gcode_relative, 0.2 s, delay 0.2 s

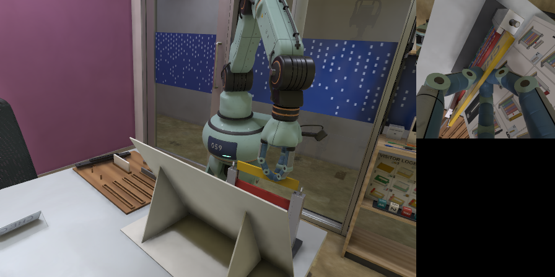R 414 332 201, -2 1 -100, 99 -12 -3, 1, tips 0 -12 147, 5 4 146, -5 4 146. Base. Camera 994 461 491, -82 -47 -34, -52 85 7

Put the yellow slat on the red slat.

G91 G1 X-0.6 Y-1.0 Z-3.7 A0.0 B0.0 C0.0 S14.8
